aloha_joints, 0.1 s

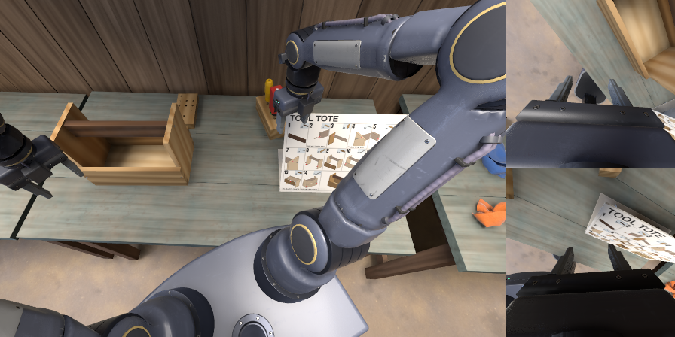R joints 8 5 -3 113 -22 61 0, 362 -322 316, -1 0 -100, 0 -100 0, 66. L joints -12 23 -17 96 -16 61 24, 467 263 306, 0 0 -100, 33 -94 0, 69. Torso joints 589. Base. Head -27 61. Camera 32 -31 825, 43 -22 -87, -46 -89 0
[-0.207, 0.406, -0.291, 1.679, -0.274, 1.060, 0.412, 0.63, 0.135, 0.092, -0.059, 1.965, -0.391, 1.058, 0.000, 0.60, 0.589, 0.000, 0.000, 0.000, -0.476, 1.059]

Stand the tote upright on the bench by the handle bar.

[-0.123, 0.294, -0.289, 1.836, -0.319, 0.987, 0.176, 0.63, 0.135, 0.092, -0.059, 1.965, -0.392, 1.057, 0.001, 0.60, 0.589, 0.000, 0.000, 0.000, -0.474, 1.058]
